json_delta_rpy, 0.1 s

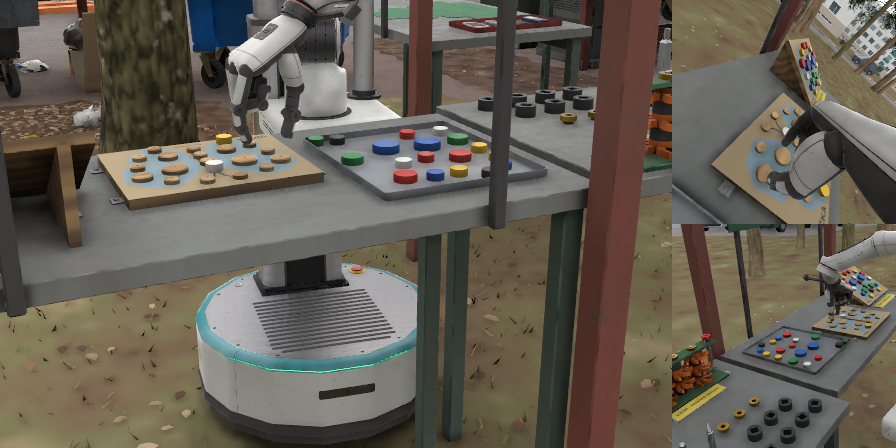R 648 -232 76, 1 -1 -100, 28 -96 1, 35, tips 21 28 177, 21 105 178, 9 63 101, -14 57 91, -30 56 82. Camera 2175 -516 483, -90 24 -35, 26 97 -1

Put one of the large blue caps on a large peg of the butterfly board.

{"arm": {"position": {"x": -4.7, "y": 22.5, "z": -0.1}, "grip": 0.27, "middle": {"middle_x": 0.0, "middle_y": 0.0, "middle_z": 1.1}}}
